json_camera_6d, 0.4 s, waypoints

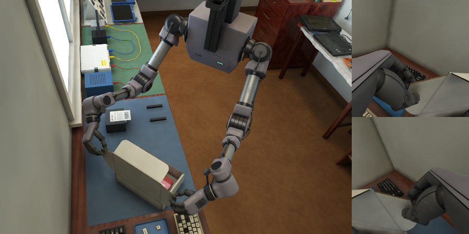R -328 154 1187, 57 80 17, -60 55 -58, 8, tips 15 33 125, 21 57 126, 5 54 126, -11 55 122, -31 59 109. L -7 329 1064, -74 10 67, 48 -61 62, 15, tips 15 -29 124, 21 -59 126, 5 -60 125, -12 -61 121, -31 -59 109. Base. Camera 1989, 7 -66 -75
{"right": {"position": [-0.328, 0.154, 1.187], "rotation": [0.558, -0.226, -0.798, -0.604, 0.549, -0.577], "gripper": 0.008, "thumb": [0.015, 0.033, 0.125], "index": [0.021, 0.057, 0.126], "middle": [0.005, 0.054, 0.126], "ring": [-0.011, 0.055, 0.122], "little": [-0.031, 0.059, 0.109]}, "left": {"position": [-0.007, 0.329, 1.064], "rotation": [-0.468, -0.785, -0.407, 0.485, -0.613, 0.624], "gripper": 0.015, "thumb": [0.015, -0.029, 0.124], "index": [0.021, -0.059, 0.126], "middle": [0.005, -0.060, 0.125], "ring": [-0.012, -0.061, 0.121], "little": [-0.031, -0.059, 0.109]}, "base": [0.000, 0.000, 0.000]}

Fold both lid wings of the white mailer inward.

{"right": {"position": [-0.317, 0.147, 1.195], "rotation": [0.432, -0.137, -0.892, -0.781, 0.438, -0.445], "gripper": 0.000, "thumb": [0.015, 0.041, 0.124], "index": [0.020, 0.051, 0.125], "middle": [0.005, 0.050, 0.125], "ring": [-0.011, 0.049, 0.121], "little": [-0.029, 0.050, 0.110]}, "left": {"position": [-0.002, 0.320, 1.073], "rotation": [-0.535, -0.666, -0.520, 0.265, -0.717, 0.645], "gripper": 0.002, "thumb": [0.015, -0.036, 0.124], "index": [0.021, -0.051, 0.125], "middle": [0.005, -0.053, 0.125], "ring": [-0.012, -0.053, 0.121], "little": [-0.029, -0.053, 0.109]}, "base": [0.000, 0.000, 0.000]}
